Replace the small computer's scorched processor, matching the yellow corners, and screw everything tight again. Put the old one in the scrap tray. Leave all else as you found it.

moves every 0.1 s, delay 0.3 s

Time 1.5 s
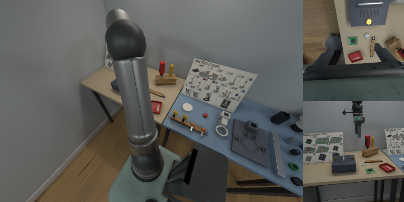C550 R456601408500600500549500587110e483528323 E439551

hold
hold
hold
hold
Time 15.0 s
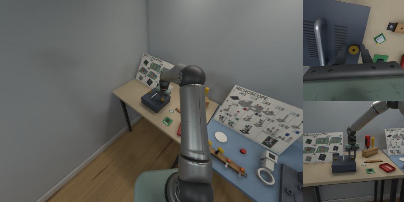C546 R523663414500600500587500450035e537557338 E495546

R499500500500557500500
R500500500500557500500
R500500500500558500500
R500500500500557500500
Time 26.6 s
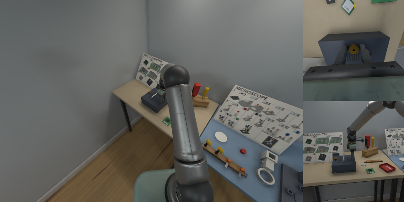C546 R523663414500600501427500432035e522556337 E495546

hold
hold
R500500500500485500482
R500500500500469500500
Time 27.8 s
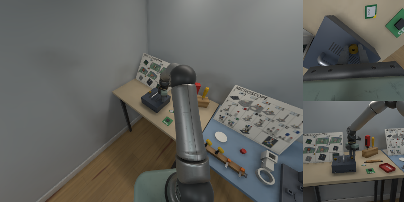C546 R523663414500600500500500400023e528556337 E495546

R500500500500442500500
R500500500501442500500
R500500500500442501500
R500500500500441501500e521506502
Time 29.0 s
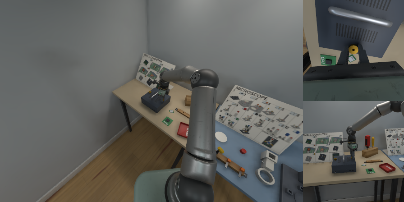C546 R523663414501600500534500594023e551561339 E495546

R499500499500442501500
R499500499500443500500
R499500499500451501500e514512502
R499500499499466501512
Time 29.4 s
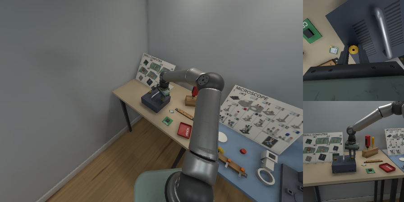C546 R523662414501600500449500586023e558565340 E495546

R499500499499494500500
R500501500500523500500
R500501500500543500500
R500500500500554500500e489491499
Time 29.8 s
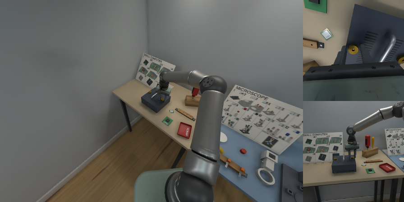C546 R523662414500600500409500540035e563570341 E495546

R500499500500558500500
R501500500500558500500
R500500500500558500500
R499500500500559500500
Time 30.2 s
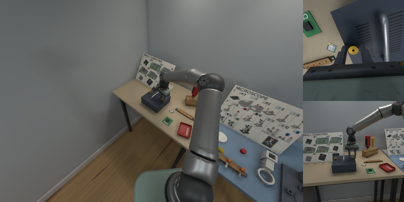C546 R523662414500600500454500589035e560567340 E495546

R500500500500558500500
R500500500500558500500e486493499
R500499500500558500500
R500500500499558500500
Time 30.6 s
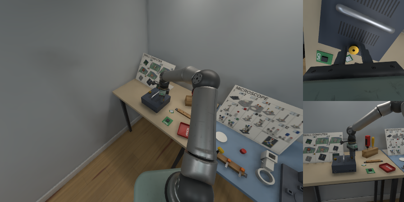C546 R523663414500600500541500591035e553562339 E495546

R500500500499558500500
R500500500500558500500
R500500500500558500500
R500500500500558500500
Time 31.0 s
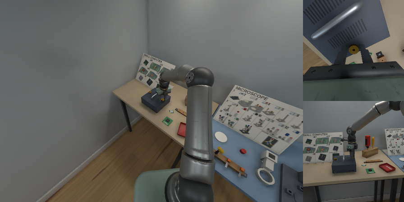C546 R523663414500600500597500526035e546559339 E495546

R500500500500558500500e485497498
R500500500500558500500
R500500500499558500500
R500500500500558500500
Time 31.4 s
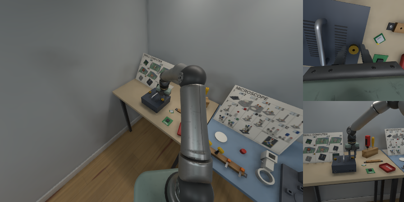C546 R523663414500600500581500441035e537557338 E495546

R500500500500558500500
R500499500500558500500
R500500500500558500500
R500500500500556500500e485502499
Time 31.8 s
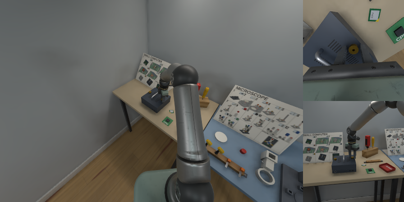C546 R523663414500600500504500400035e529556337 E495546

R500500500499548500500
R501500500499535500465
R500500500500506499500
R500500500501477499500
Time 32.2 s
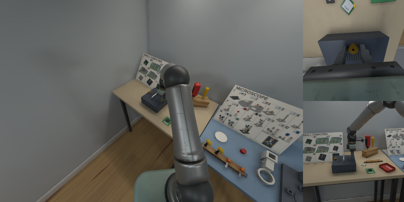C546 R523662414500600500427500432035e522556337 E495546

R500500500500456500500
R500500500500446500500
R500500500500442500500
R500500500500442500500
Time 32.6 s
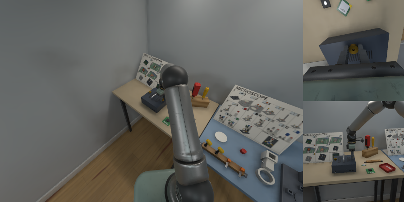C546 R523662414500600500431500428025e520556337 E495546

R500500500500442501500
R500500500500442501500e523501502
R500500500500442500500
R500500500500442500500
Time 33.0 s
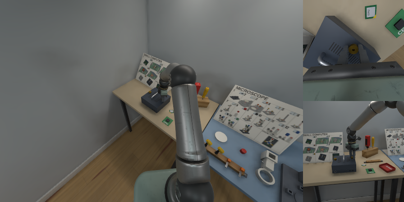C546 R523662414500600500511500401024e527556337 E495546

R500500500500442501500
R500500500500442501500
R500500500500442500500
R500500500500442500500
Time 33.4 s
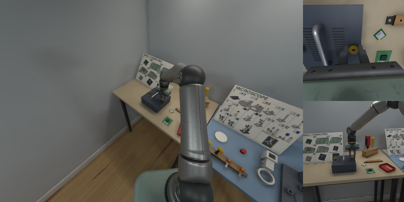C546 R523662414500600500585500447024e536556338 E495546

R500500500500442501500e521506502
R500500500500442501500
R499501500500442501500
R499501500500442500500
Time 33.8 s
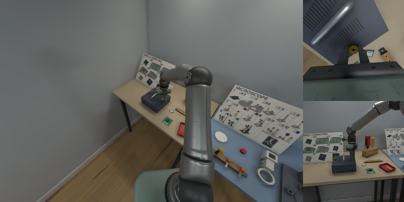C546 R523662414500600500595500532024e543558338 E495546

R499501500500442500500
R499501500500441501500e520511502
R499501500500441501500
R500500500500442500500
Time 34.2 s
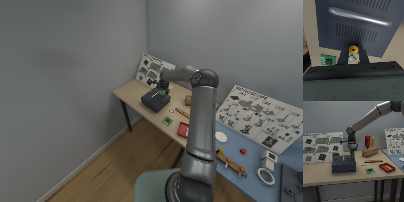C546 R523662414501600500534500594024e551561339 E495546

R499500500500442500500
R500499499500444500500
R500498499500452501500
R500498500500463501500e512509501
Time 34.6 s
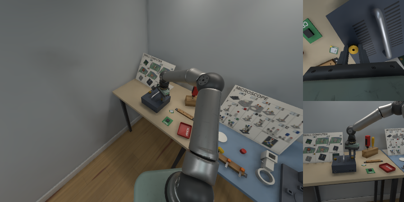C546 R523662414501600500448500585024e559566340 E495546

R499499500500479500500
hold
hold
hold
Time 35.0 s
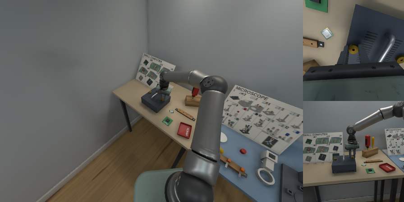C546 R523662414500600500407500536024e564570340 E495546

R500493500
R500486499
R500479499
R500476499
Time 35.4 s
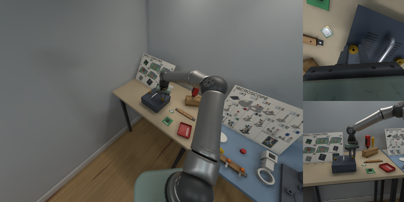C546 R523662414500600500406500534024e564570340 E495546

R501480497499502500500
R502489495499506500500
R502497495500516500500
R501501495500528500500
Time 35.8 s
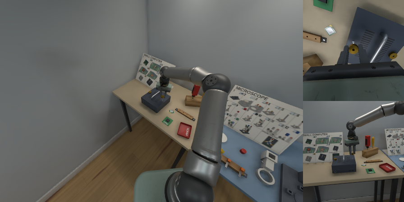C546 R523652414500600500406500534024e564566338 E495546

R501506492500539500500
R502509490500546500500e495489494
R503511487500548500500e495490494
R504513487500549500500
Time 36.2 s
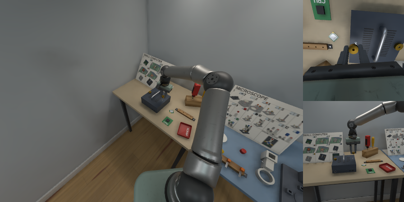C546 R524651411500600500422500563024e563562336 E495546

R503513487500549500500
R503513487499549500500
R503513487499549500500
R503513487500549500500
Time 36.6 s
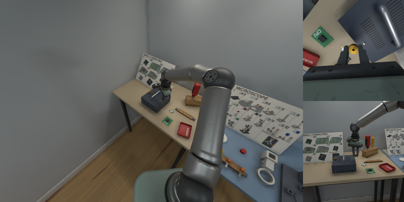C546 R525656406500600500485500599024e560557333 E495546

R503512486500550499500
R503512486499550500500
R503513488500549500500e488494498
R503513490500547500500
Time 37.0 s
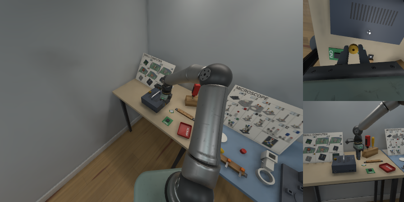C546 R526662400500600500557500582024e554552331 E495546

R502516490500539500500
R502520491500528500500
R501525495500515500500
R500528498
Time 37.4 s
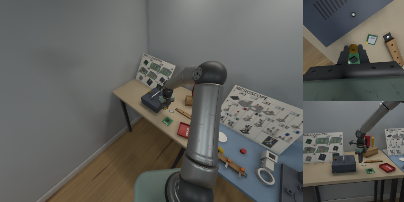C546 R528668395500600500597500524024e548549330 E495546

R500523500
R501514500
R500506500
hold
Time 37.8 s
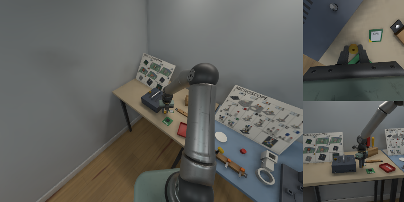C546 R528678393500600500600500504024e545553334 E495546

hold
R500500500
hold
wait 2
R500500500500500500513
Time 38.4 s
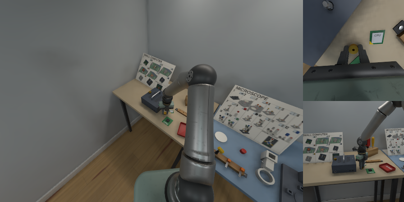C546 R528682393500600500600500505024e544555336 E495546

hold
hold
hold
hold
hold
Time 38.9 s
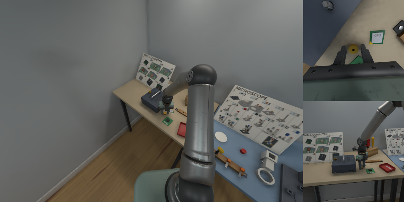C546 R528682393500600500600500505037e545555336 E495546

R499488500
R499475501
R497463503
R495458508500503500500
R491464513500514500500
R488475517499527500500
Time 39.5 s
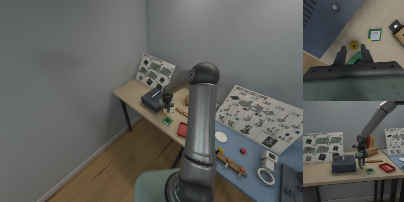C546 R528674393500600500600500505037e545552333 E495546

R485482522499540500500
R483485525500548500500
R480486529500551500500
R478486532500551500500e476515513
